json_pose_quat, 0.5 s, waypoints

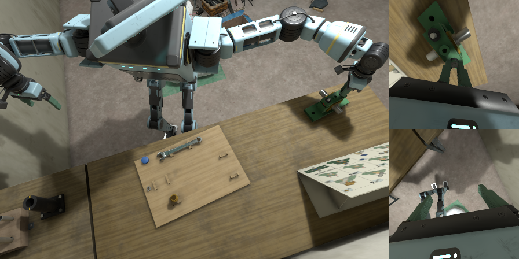R 353 -355 247, 0 0 -100, 0 -100 0, 110. L 68 834 110, 0 0 -100, -98 18 0, 16. Base. Camera 705 358 973, -40 -14 -91, -16 98 -8
{"right": {"position": [0.353, -0.355, 0.247], "rotation": [0.000, -1.000, 0.001, -0.002], "gripper": 0.110}, "left": {"position": [0.068, 0.834, 0.110], "rotation": [0.002, -0.639, 0.769, -0.001], "gripper": 0.016}, "base": [0.000, 0.000, 0.000]}

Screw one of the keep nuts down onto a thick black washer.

{"right": {"position": [0.353, -0.356, 0.247]}, "left": {"position": [0.068, 0.832, 0.110], "rotation": [0.002, -0.690, 0.724, -0.004], "gripper": 0.026}}
